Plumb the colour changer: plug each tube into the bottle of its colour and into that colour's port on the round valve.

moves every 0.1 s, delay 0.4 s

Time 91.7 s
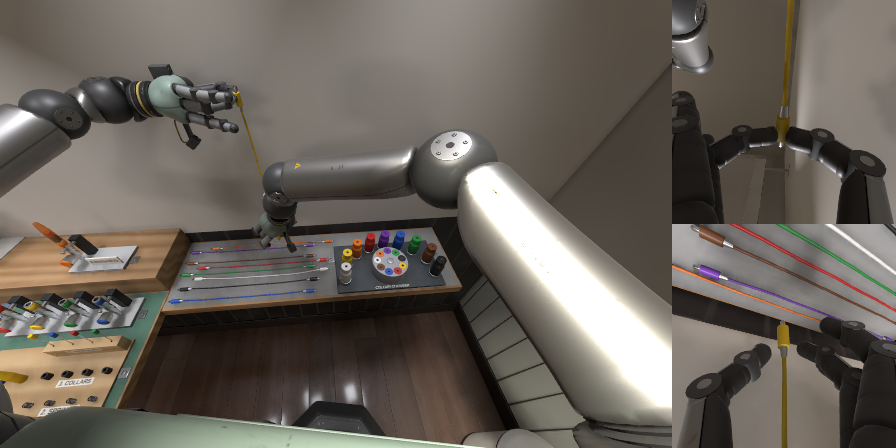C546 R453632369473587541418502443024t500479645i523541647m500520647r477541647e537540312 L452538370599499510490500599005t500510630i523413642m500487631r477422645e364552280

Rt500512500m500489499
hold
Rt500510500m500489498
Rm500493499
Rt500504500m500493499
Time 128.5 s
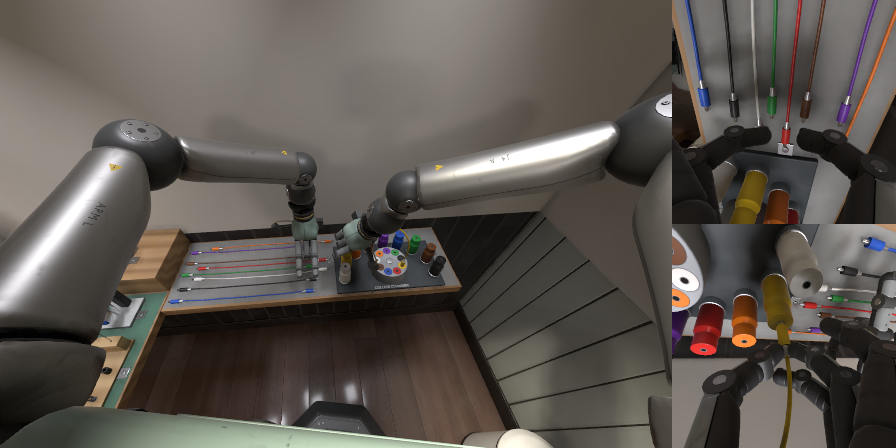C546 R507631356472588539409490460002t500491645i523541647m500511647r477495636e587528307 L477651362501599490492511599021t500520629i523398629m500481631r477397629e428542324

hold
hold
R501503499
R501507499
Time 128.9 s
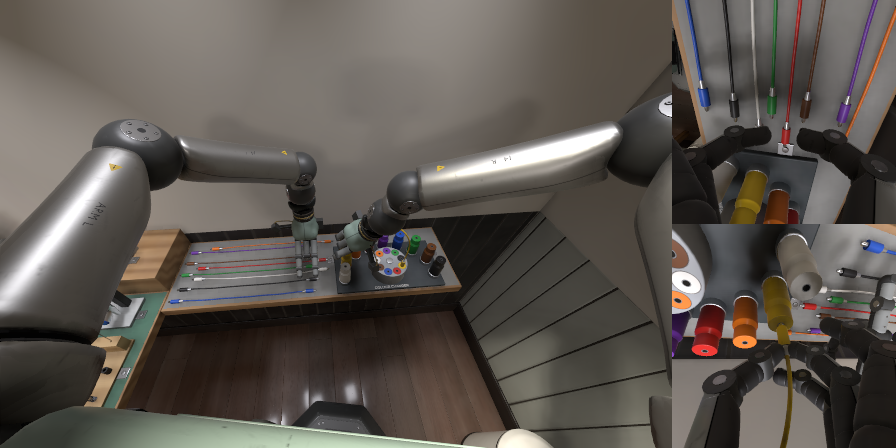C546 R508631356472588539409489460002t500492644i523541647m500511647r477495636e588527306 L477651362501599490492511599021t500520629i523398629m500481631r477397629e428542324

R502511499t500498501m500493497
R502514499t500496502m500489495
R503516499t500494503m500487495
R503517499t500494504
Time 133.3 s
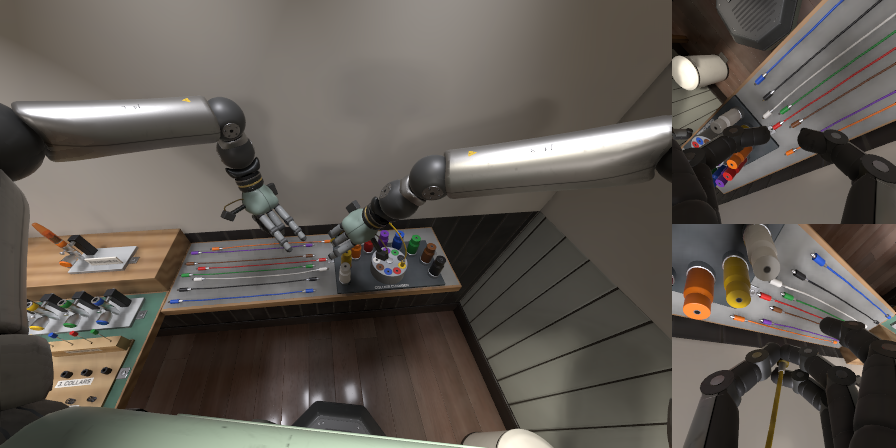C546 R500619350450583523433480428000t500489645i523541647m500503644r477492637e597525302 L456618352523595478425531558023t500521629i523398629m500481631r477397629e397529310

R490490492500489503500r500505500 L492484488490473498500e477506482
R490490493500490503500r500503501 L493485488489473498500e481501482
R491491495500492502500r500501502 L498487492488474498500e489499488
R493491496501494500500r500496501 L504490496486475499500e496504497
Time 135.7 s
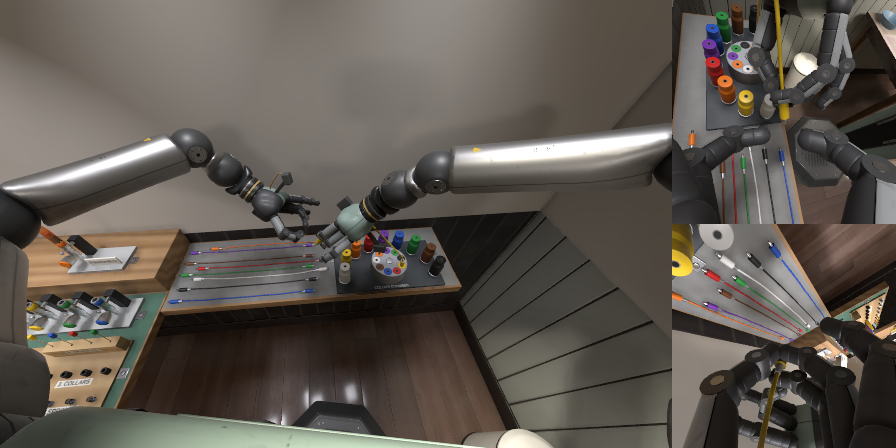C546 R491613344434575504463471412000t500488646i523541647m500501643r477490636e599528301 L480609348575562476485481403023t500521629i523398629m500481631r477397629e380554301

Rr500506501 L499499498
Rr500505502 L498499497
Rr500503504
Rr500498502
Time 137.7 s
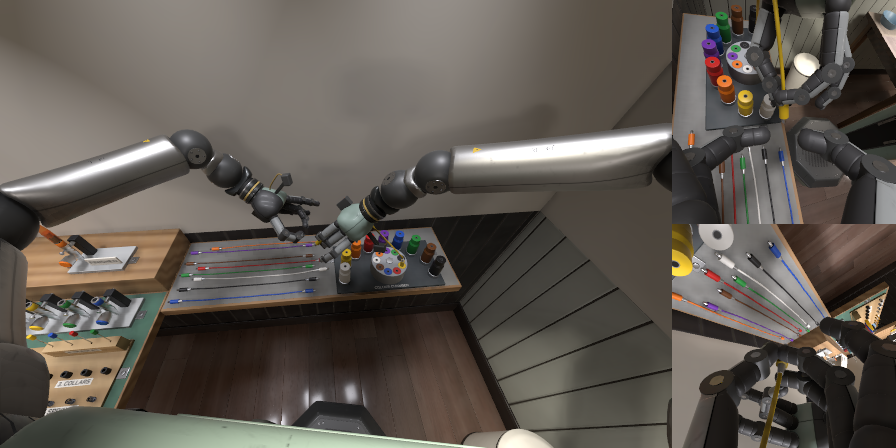C546 R491613344434575504463471412000t500487646i523541647m500501643r477497635e599528301 L479609347575561476485481403023t500521629i523398629m500481631r477397629e379554301

Rr500501501 L507508496497498500500
Rr500506502 L507507496497498500500
Rr500506500 L505505497498498500500
Rr500506500 L503502498
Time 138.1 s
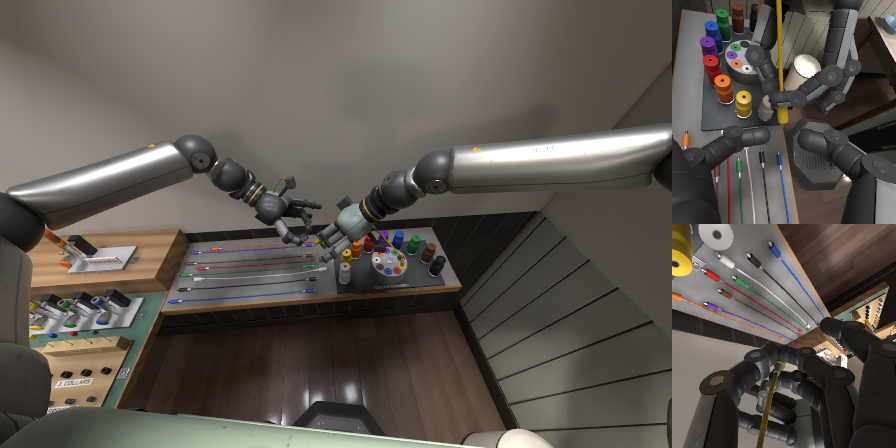C546 R491613344434575504463471412000t500487646i523541647m500500642r477491635e599528301 L482612347576561476487478403023t500521629i523398629m500481631r477397629e380555301

Rr500506500
Rr500506501 L499499498
Rr500504503
Rr500501503
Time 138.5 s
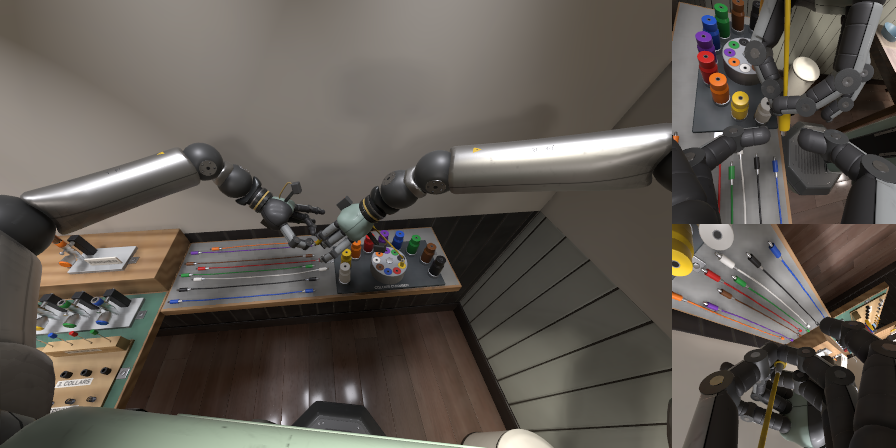C546 R491613344434575504463471412000t500487646i523541647m500500642r477494635e599528301 L485615346576560476490475404023t500521629i523398629m500481631r477397629e381558302

Rr500495501
Rr500494500
Rr500494500
hold
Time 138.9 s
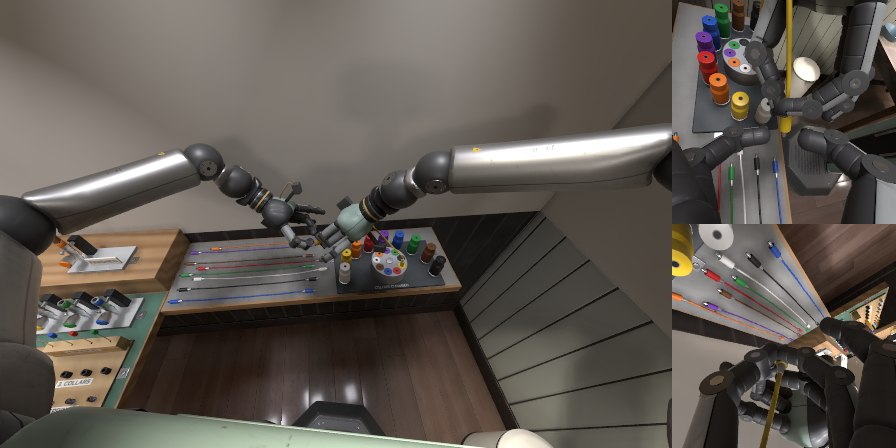C546 R491613344434575504463471412000t500487646i523541647m500500642r477497635e599528301 L485615346576560476490475404023t500521629i523398629m500481631r477397629e381558302

Rr500500501
Rr500505501
Rr500506500
hold
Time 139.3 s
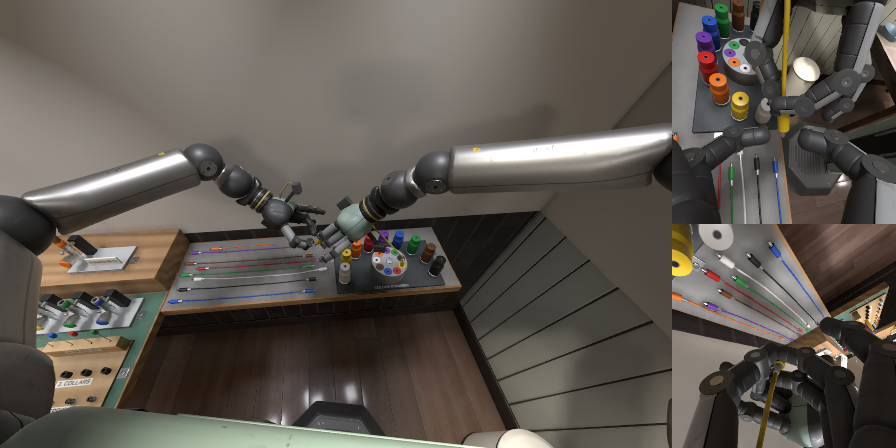C546 R491613344434575504463471412000t500487646i523541647m500500642r477491636e599528301 L485615346576560476490475404023t500521629i523398629m500481631r477397629e381558302

Rr500506500
Rr500506501
Rr500505503
Rr500502503
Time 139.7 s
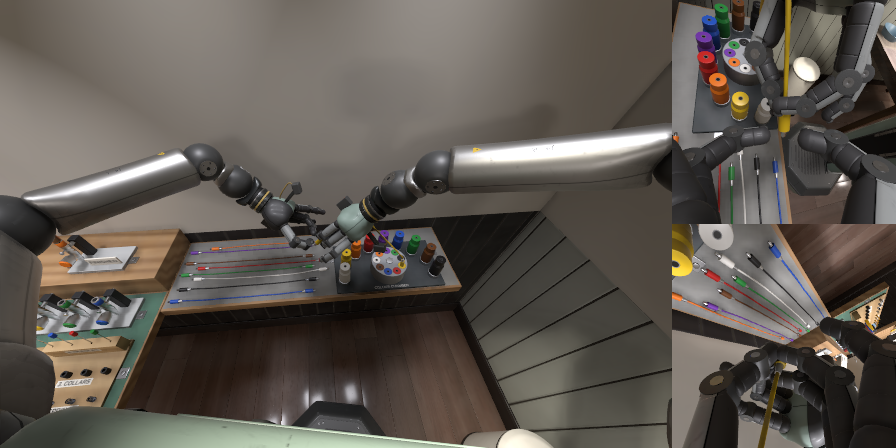C546 R491613344434575504463471412000t500487646i523541647m500500642r477493635e599528301 L485615346576560476490475404023t500521629i523398629m500481631r477397629e381558302

Rr500497501
Rr500494500
Rr500494500
Rr500495500
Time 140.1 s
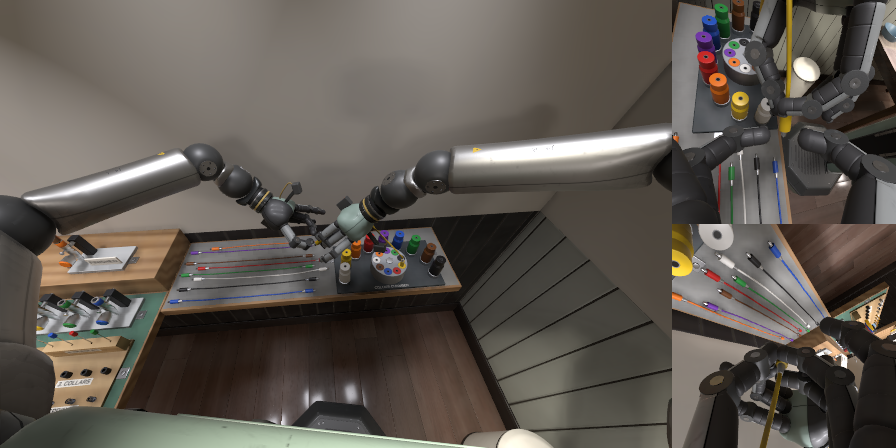C546 R491613344434575504463471412000t500487646i523541647m500500642r477497635e599528301 L485615346576560476490475404023t500521629i523398629m500481631r477397629e381558302

Rr500499501
Rt500504499r500503501
Rr500507501
Rt500504499r500506500
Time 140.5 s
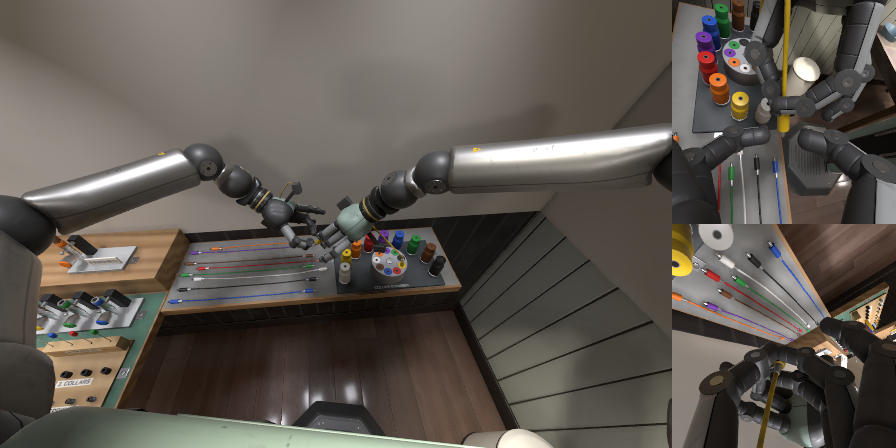C546 R491613344434575504463471412000t500487646i523541647m500500642r477491635e599528301 L485615346576560476490475404023t500521629i523398629m500481631r477397629e381558302

Rr500506500
Rr500506501
Rr500505502
Rr500502503
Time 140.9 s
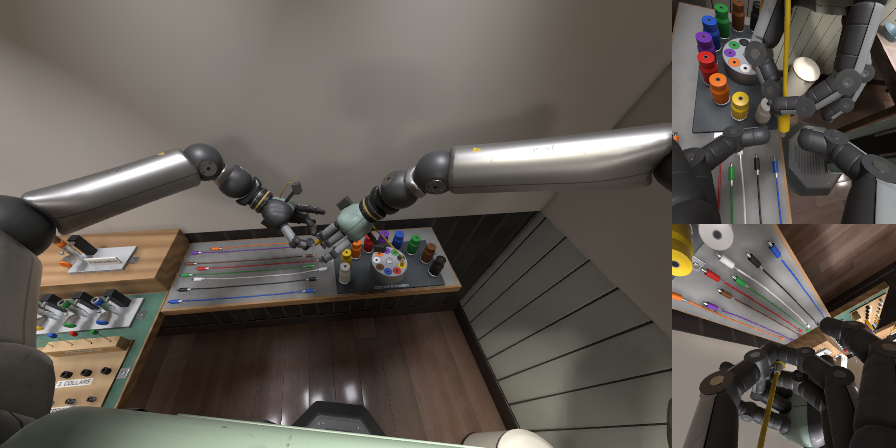C546 R491613344434575504463471412000t500487646i523541647m500500642r477492635e599528301 L485615346576560476490475404023t500521629i523398629m500481631r477397629e381558302

Rr500497501
Rr500494500
Rr500494500
Rr500495500
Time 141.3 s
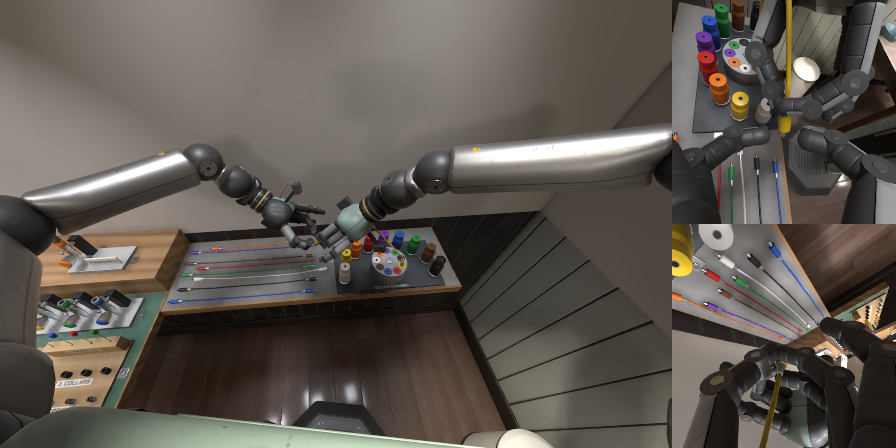C546 R491613344434575504463471412000t500487646i523541647m500500642r477497635e599528301 L485615346576560476490475404023t500521629i523398629m500481631r477397629e381558302

Rr500498501
Rr500503502
Rr500507502
Rr500506500
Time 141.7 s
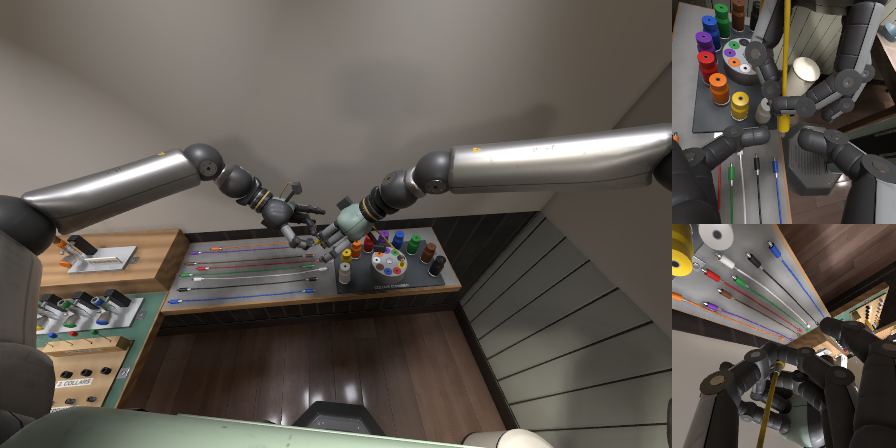C546 R491613344434575504463471412000t500487646i523541647m500500642r477491635e599528301 L485615346576560476490475404023t500521629i523398629m500481631r477397629e381558302

Rr500506500
Rr500506500
Rr500505502
hold
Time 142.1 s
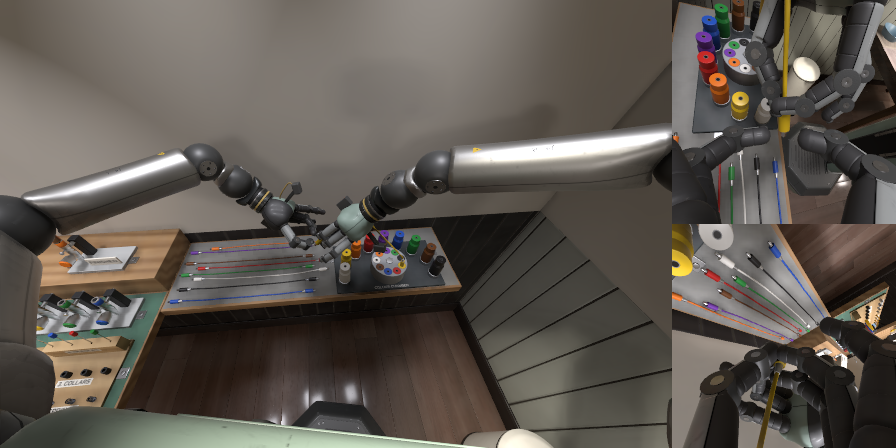C546 R491613344434575504463471412000t500487646i523541647m500500642r477493636e599528301 L485615346576560476490475404023t500521629i523398629m500481631r477397629e381558302

Rr500499502
Rr500495500
Rr500494500
Rr500494500
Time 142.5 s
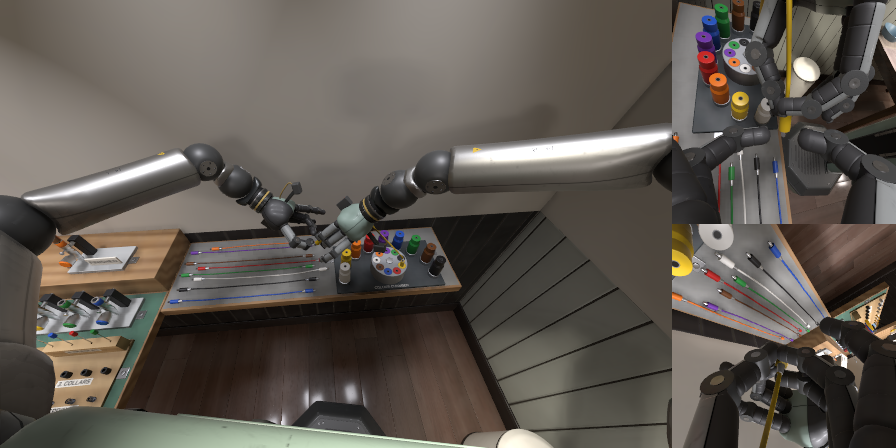C546 R491613344434575504463471412000t500487646i523541647m500500642r477497635e599528301 L485615346576560476490475404023t500521629i523398629m500481631r477397629e381558302

Rr500497501
Rr500501502
Rt500504498r500505502
Rr500506500
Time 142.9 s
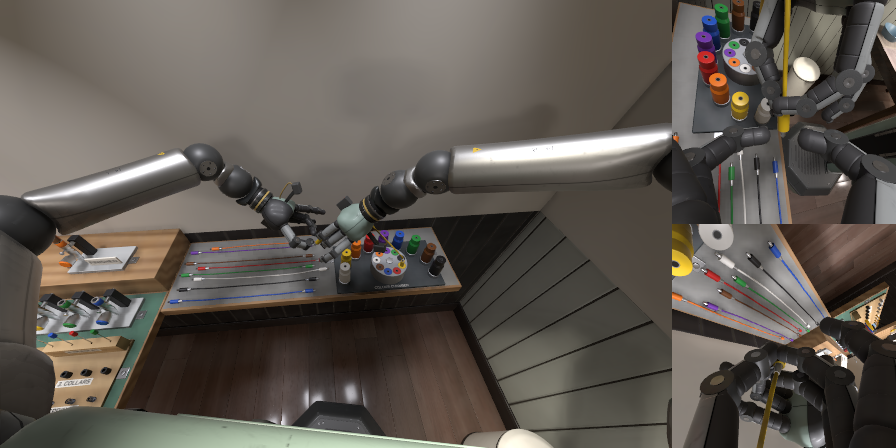C546 R491613344434575504463471412000t500487646i523541647m500500642r477492635e599528301 L485615346576560476490475404023t500521629i523398629m500481631r477397629e381558302

hold
Rr500506500
Rt500504499r500506501
Rr500505502
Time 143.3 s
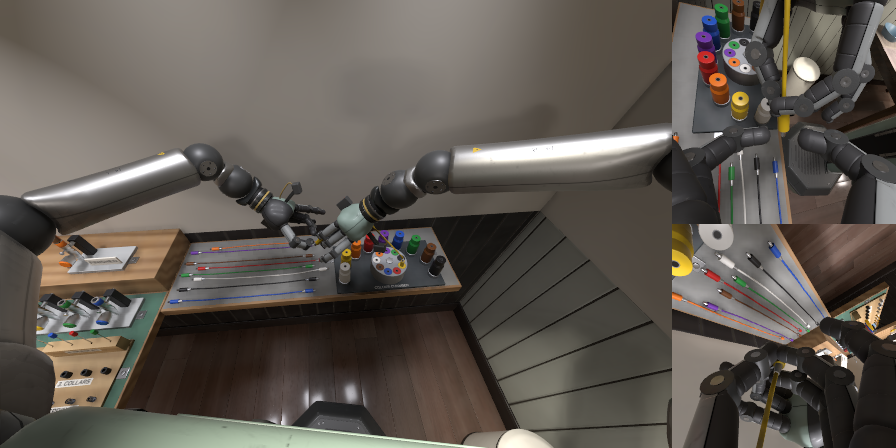C546 R491613344434575504463471412000t500487646i523541647m500500642r477492636e599528301 L485615346576560476490475404023t500521629i523398629m500481631r477397629e381558302

Rr500503504
Rr500498502
Rr500494500
Rr500494500
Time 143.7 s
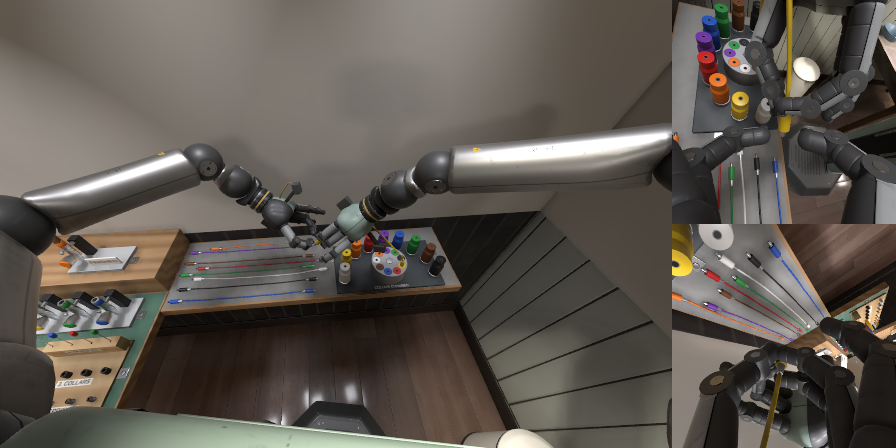C546 R491613344434575504463471412000t500487646i523541647m500500642r477497635e599528301 L485615346576560476490475404023t500521629i523398629m500481631r477397629e381558302

hold
Rr500499501
Rr500503501
Rr500506501 L500500498
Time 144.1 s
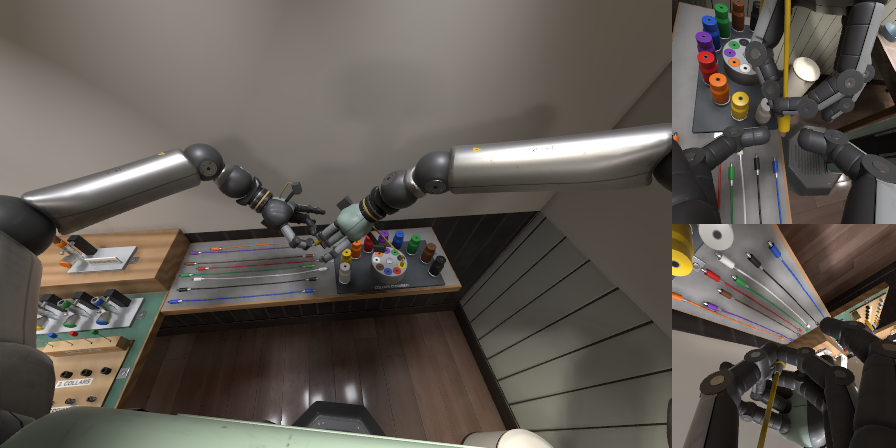C546 R491613344434575504463471412000t500487646i523541647m500500642r477493635e599528301 L485615346576560476490475404023t500521629i523398629m500481631r477397629e381558302

Rr500506500 L502501498
Rr500506500 L503501498
Rr500506501 L504501498
Rr500505502 L504501498
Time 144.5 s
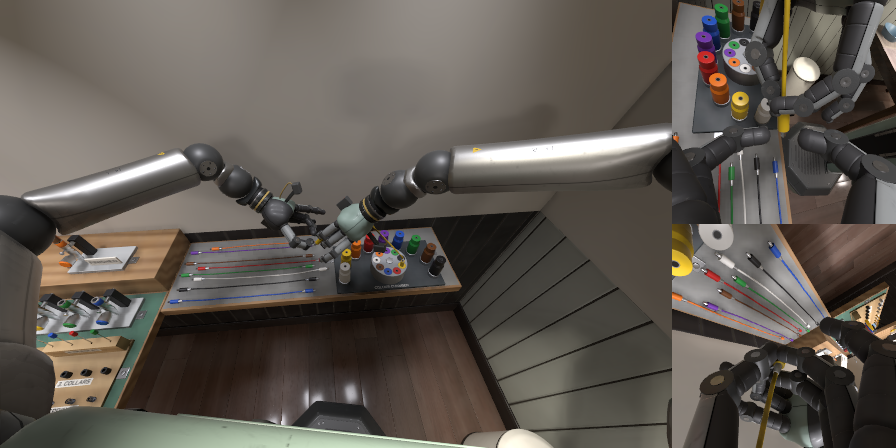C546 R491613344434575504463471412000t500487646i523541647m500500642r477491636e599528301 L485615346576560476490475404023t500521629i523398629m500481631r477397629e381558302

Rr500503503 L503501498
Rr500498502 L501501498
Rr500494500
hold
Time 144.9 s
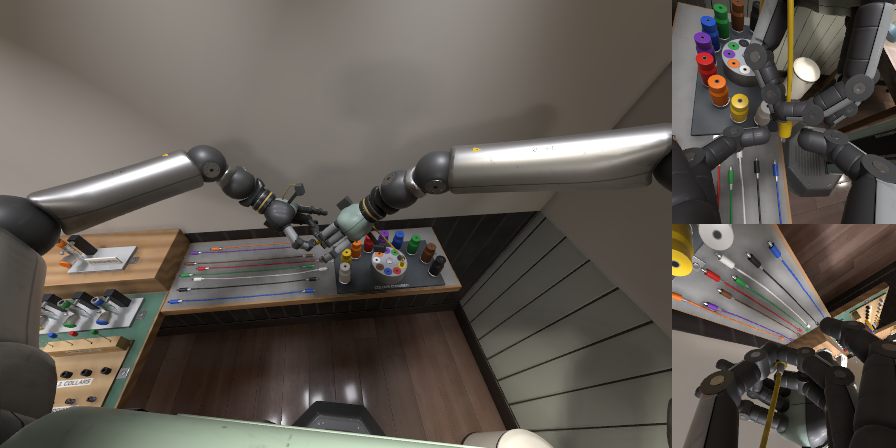C546 R491613344434575504463471412000t500487646i523541647m500500642r477497635e599528301 L487616346576560476490475404023t500521629i523398629m500481631r477397629e382559303

Rr500495500
Rr500498501
Rr500502502
Rr500506502
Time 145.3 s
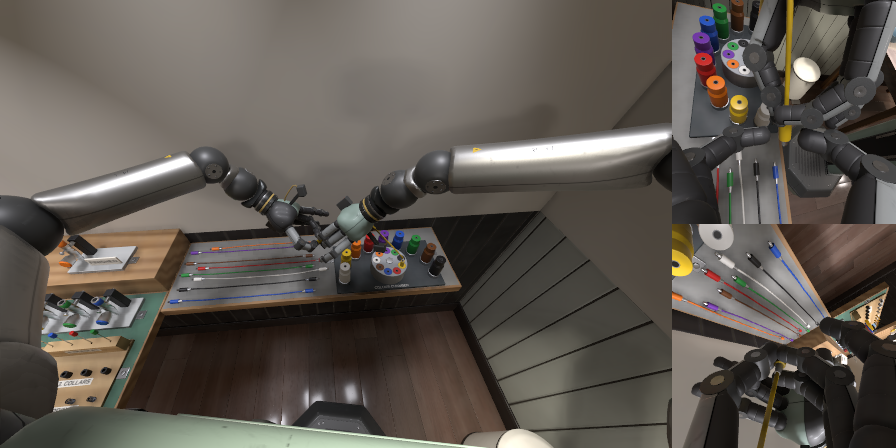C546 R491613344434575504463471412000t500487646i523541647m500500642r477493635e599528301 L487616345576560476490475404023t500521629i523398629m500481631r477397629e382559303

Rr500506500
Rr500506500
Rr500506500
Rr500505501
